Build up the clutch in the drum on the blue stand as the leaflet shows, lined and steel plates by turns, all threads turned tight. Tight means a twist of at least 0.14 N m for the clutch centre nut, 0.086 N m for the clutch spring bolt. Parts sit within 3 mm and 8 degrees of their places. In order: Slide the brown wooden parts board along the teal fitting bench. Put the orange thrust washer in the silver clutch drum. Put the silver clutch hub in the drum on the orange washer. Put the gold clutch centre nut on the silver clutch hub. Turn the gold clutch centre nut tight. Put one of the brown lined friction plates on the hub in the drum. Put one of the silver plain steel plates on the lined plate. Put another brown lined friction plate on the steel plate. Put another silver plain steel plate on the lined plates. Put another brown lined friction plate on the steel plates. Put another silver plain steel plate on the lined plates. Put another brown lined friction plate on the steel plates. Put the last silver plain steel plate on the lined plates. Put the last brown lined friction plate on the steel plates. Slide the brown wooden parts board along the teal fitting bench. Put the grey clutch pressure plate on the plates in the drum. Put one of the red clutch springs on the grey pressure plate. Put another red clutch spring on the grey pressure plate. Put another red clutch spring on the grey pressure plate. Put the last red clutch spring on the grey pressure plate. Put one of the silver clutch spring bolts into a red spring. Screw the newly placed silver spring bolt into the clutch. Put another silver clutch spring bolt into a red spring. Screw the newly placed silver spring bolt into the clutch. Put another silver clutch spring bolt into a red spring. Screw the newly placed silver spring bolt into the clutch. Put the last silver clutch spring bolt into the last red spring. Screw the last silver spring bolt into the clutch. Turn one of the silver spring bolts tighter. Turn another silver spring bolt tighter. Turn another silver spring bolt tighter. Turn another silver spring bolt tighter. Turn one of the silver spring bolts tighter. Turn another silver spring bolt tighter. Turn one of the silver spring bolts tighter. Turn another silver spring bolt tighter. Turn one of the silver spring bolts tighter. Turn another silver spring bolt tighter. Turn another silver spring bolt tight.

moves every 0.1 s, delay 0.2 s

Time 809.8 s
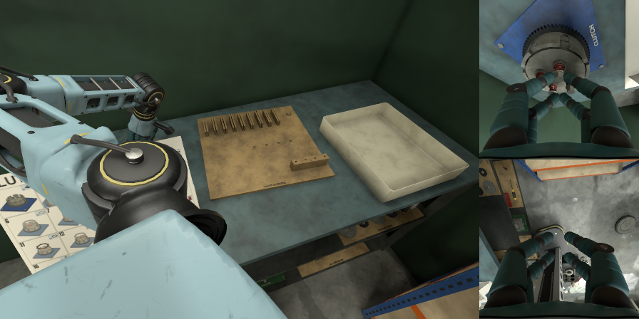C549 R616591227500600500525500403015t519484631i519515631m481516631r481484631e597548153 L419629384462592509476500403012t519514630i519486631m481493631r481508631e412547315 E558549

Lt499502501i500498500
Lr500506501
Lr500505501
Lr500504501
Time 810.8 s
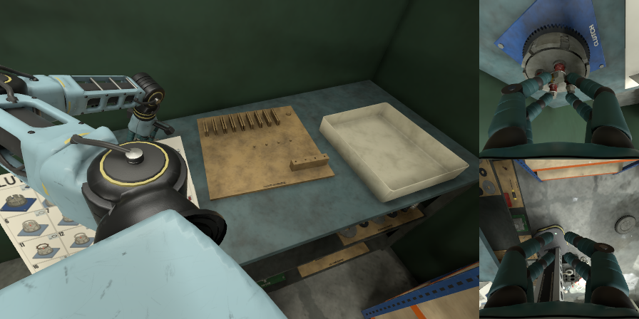C549 R615591227500600500525500403015t519484631i519515631m481516631r481484631e597548153 L419629384462592509477500403021t518519631i519481631m481482631r481519631e412547316 E558549

L501500494500444500500e513511522
L502500494500441500500r500499500e513511521
L503499494500441500500t500494500i500505500m500504501r500494500e513510519
L503499494500440500500e513510518
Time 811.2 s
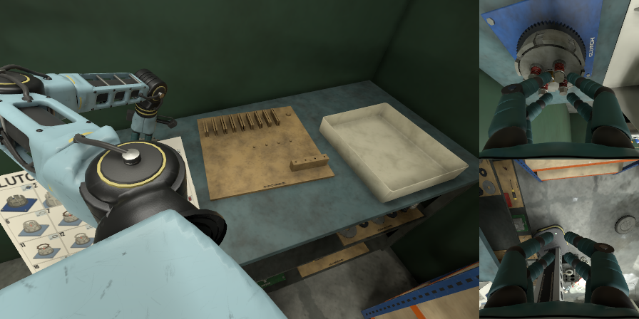C549 R616591227500600500525500403015t519484631i519515631m481516631r481484631e597548153 L419630382462592490526500404021t518519631i519481631m481482631r481521632e416550322 E558549

L503498495500444500500t500494500i500505500r500494500e511508515
L502499495500458500500t500499499i500505500m500502499r500494499e507505509
Li500505500r500494499e503504504
L501500497500489500500i500505500r500494499
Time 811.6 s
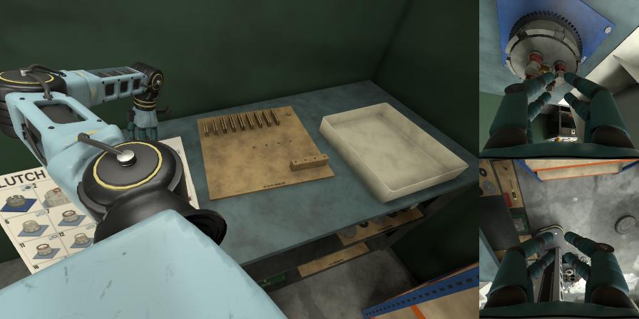C549 R615591226500600500525500403015t519484631i519515631m481516631r481484631e597548153 L420629380475592470578500437013t518515632i519486631m481476634r481515632e419553327 E558549

Li500500499m500507498r500495500
Lt501500500i500499500m500506498r500496500
Lr500496500
Li500501500m500507498r500499500
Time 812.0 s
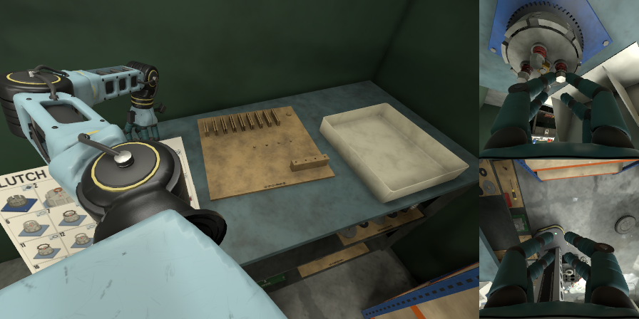C549 R616591226501600500525500403015t519484631i519515631m481516631r481484631e597548153 L421630380480592466586500449012t518516631i519488631m481474633r481509631e420553327 E558549

Lt500491497i500515494m500521493r500488494
Lt500482492i500528485m500535485r500476485
Lt500476487i500535477m500543477r500469477
Li500532479m500540479r500478483
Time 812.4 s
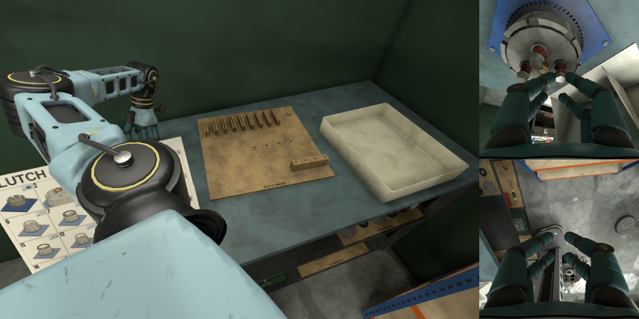C549 R616591227500600500525500403015t519484631i519515631m481516631r481484631e597548153 L421630380480592466587500450009t519515631i519490631m481474632r481503629e420554327 E558549

Lt500479490i500529482m500529484r500487491
Lt500478490i500531480m500530483r500486490
Lt500478488i500533477m500531481r500484488
hold
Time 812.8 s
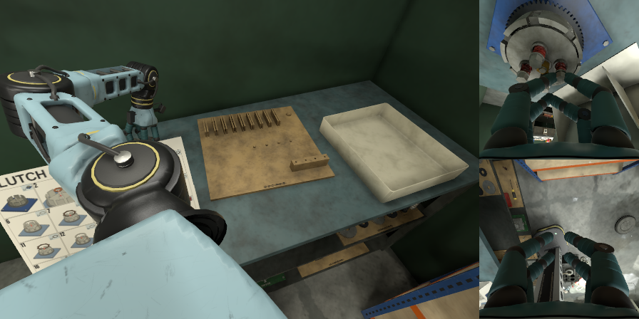C549 R616591227500600500525500403015t519484631i519515631m481516631r481484631e597548153 L421630380480592466587500450006t519513630i519491631m481485630r481493623e420554327 E558549

L502499499501502500500t500478488
L501499500501507500500
L501499500500512500500
L500499500500516499500
L500499501500517499500
